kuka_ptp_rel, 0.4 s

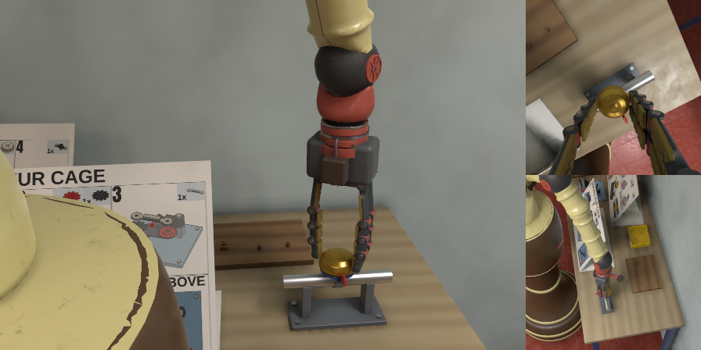R joints 20 23 44 92 1 20 161, 503 -168 126, 0 0 -100, -2 -100 0, 53. Torso joints 411. Camera -101 -314 516, 84 37 -40, 40 -92 -2

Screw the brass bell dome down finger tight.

PTP_REL {A1 -0.16, A2 -0.06, A3 0.01, A4 0.07, A5 -0.76, A6 -0.05, A7 0.94}
GRIP(63.2)
